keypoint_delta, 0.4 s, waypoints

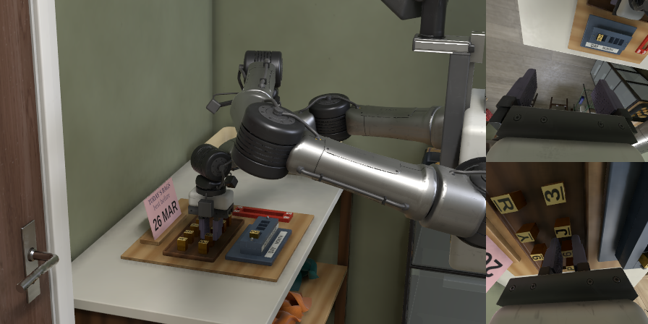R -66 772 1742, 0 100 0, 96 0 -28, 19. L 44 518 1574, 0 100 0, 27 0 96, 94. Camera 815, 0 32 95, 100 -1 0

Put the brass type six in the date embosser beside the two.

R507453499510500497491500503
